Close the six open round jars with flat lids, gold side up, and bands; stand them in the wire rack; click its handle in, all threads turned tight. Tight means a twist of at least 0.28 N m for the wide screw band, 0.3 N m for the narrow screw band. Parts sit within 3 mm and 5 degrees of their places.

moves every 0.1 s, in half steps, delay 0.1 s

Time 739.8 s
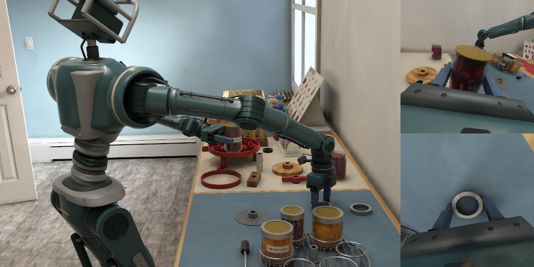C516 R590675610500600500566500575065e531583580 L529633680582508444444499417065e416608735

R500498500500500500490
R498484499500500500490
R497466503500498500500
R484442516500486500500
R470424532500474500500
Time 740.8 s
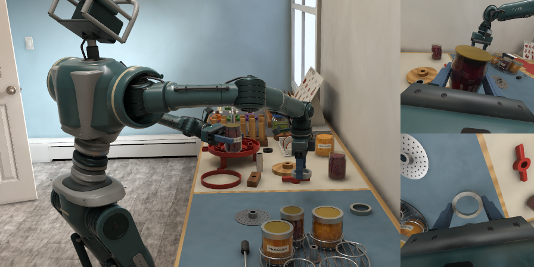C516 R574649626500600500526500597065e531569571 L529633680582508444444499417065e416608735

R429420575499440502500e501458522 L500498500
R428422576499440502500
R428422576500440500500
R428422576500440500500
R428424576499440502500
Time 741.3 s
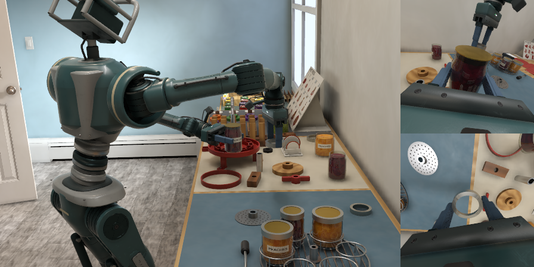C516 R556628647501600500471500596065e531559576 L529633680582508444444499417065e416608735

R427430580499438502500
R424436583500434500500e494464564
R419450584500432500500e492468571
R419468584502434501500e491478573
R431490575502442501500
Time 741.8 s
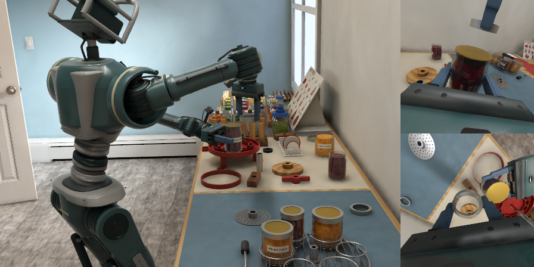C516 R536611669500600500422500562065e530550592 L529633680582508444444499417065e416608735

R444506561500452500500
R462518542500466500500
R477522524502480501500
R490520509
R497516503
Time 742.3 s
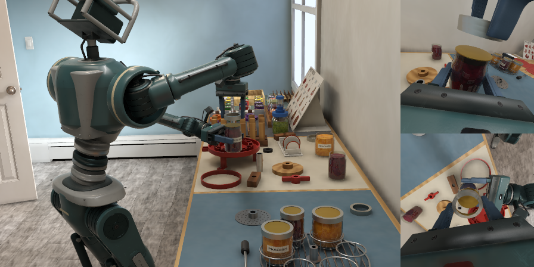C516 R524614681500600500406500533065e528551606 L529633680582508444444499417065e416608735

hold
hold
hold
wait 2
R500506500497500501500
R499512502497500503500
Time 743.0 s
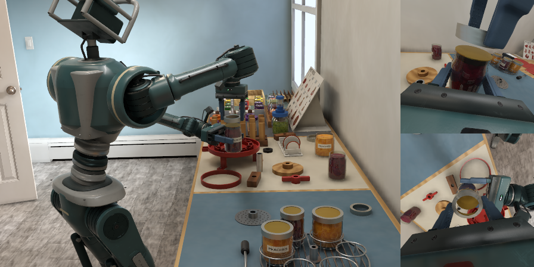C516 R524616681500600501406500533065e528552606 L529633680582508444444499417065e416608735

R499516502
R500516500
R498514499
R498510499
R500504500
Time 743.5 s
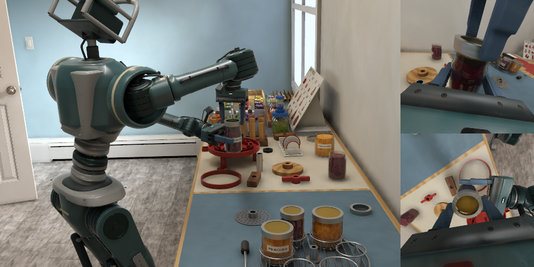C516 R524620681498600499406499533065e529554607 L529633680582508444444499417065e416608735

R501502503
R499500502
hold
R496500499
R499500497
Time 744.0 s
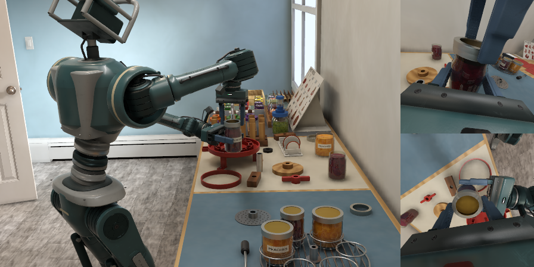C516 R524620681498600499406499533065e529554608 L529633680582508444444499417065e416608735

R501502496
hold
R503502499
R501500503
hold
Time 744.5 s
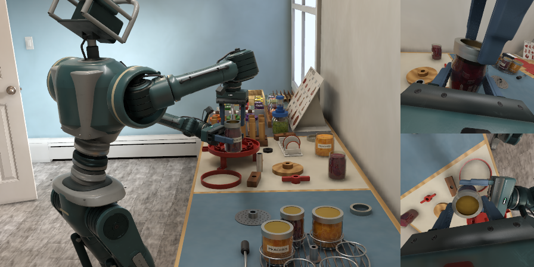C516 R524621681498600499406499533065e529554607 L529633680582509444444499417065e416608735

hold
R498500499
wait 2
R500500500
hold
R500504500
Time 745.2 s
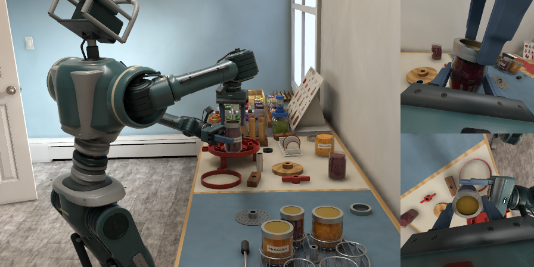C516 R524621681498600499406499533065e529554608 L529633680582508444444499417065e416608735

R500508500500504500500
R500508500500522500500
R500504500500548500500
R501502498498578499500e497488503
R501500498498602499500
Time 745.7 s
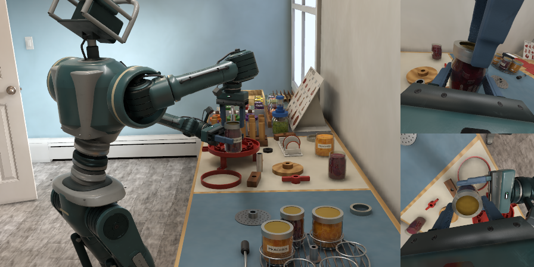C516 R524622681498600500417499555065e529555608 L529633680582509444444499417065e416608735

R500500500497612497500
R500502500496614499500e494484504
R500502500498614499500
R500502500498614499500
R501502498496614499500
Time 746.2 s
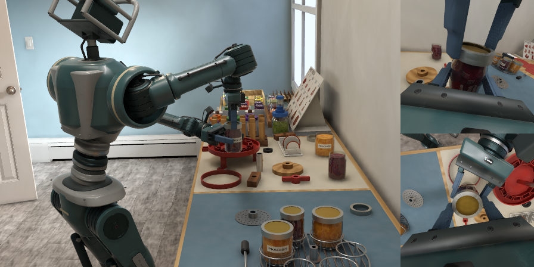C516 R524622681498600500503500600065e528551608 L529633680582509444444499417065e416608735

R501502498496616499500e492480504
R501502498498616499500
R501500498498614499500
R501500498496614499500 L499496502501500498500
R500502500496614499500e490480509
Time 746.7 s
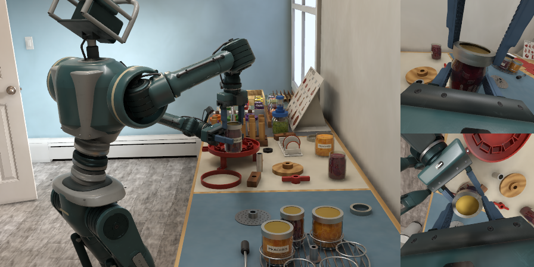C516 R524622681498600500588502547065e526547609 L529633679582509444443499418065e417608735

R500502500498614499500
R499500497498616499500
R499500497498616499500
R498502499497614501500e494492504
R498502499497614501500
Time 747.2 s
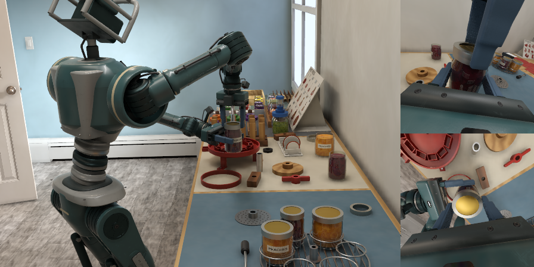C516 R525623681499600500585501447065e524542611 L529633679582509443443500418065e417608735

R498500499498614499500e499500502
R498500499498614499500
R498502499497614501500e500502500
R498502499498616499500e503506499
R498502499498616499500
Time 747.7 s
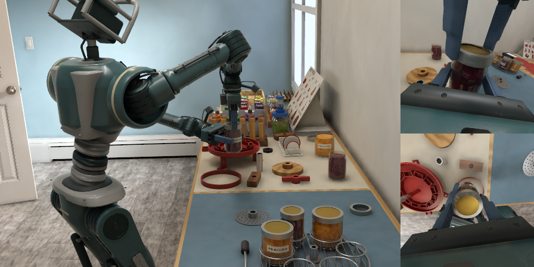C516 R525623681499600499497499400065e523541611 L529633680582509444443500418065e416608735

R498502499498614499500e503504499
R498500499498610499500
R498502499500592500500
R500502500500566500510
R500500500500536500509
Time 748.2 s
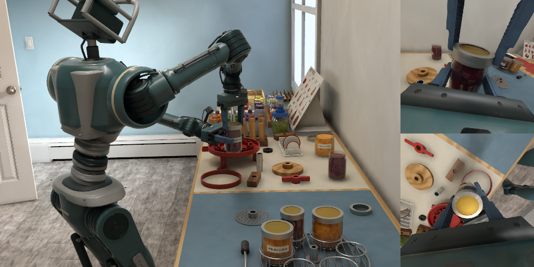C516 R524623681498600499418498443066e523540611 L529633680582508444443500418065e416608735

hold
hold
R500500500500496500500
R500500500500476500500
R500500500500450500500
